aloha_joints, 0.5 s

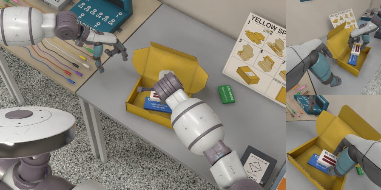R joints 93 40 -74 113 48 -71 46, 709 -23 114, 0 0 -100, 89 45 0, 28, tips 21 24 153, 22 89 155, 9 56 79. L joints 114 69 -93 117 87 -41 32, 668 202 193, -11 -36 -92, -92 39 -4, 58, tips 21 -4 153, 21 -111 155, 9 -54 93. Torso joints 450. Base. Camera -56 -478 1483, 44 32 -84, 59 -81 0
[1.985, 1.210, -1.625, 2.041, 1.526, -0.718, 0.556, 0.49, 0.021, -0.004, 0.153, 0.021, -0.111, 0.155, 0.009, -0.054, 0.093, 1.626, 0.701, -1.292, 1.976, 0.845, -1.232, 0.801, 0.24, 0.021, 0.024, 0.153, 0.022, 0.089, 0.155, 0.009, 0.056, 0.079, 0.450, 0.000, 0.000, 0.000]

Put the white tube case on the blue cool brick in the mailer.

[1.986, 1.212, -1.624, 2.041, 1.530, -0.717, 0.553, 0.49, 0.021, -0.005, 0.153, 0.021, -0.111, 0.155, 0.008, -0.054, 0.093, 1.543, 0.653, -1.348, 1.926, 0.706, -1.171, 0.852, 0.11, 0.022, 0.036, 0.152, 0.023, 0.077, 0.153, 0.009, 0.056, 0.079, 0.450, 0.000, 0.000, 0.000]
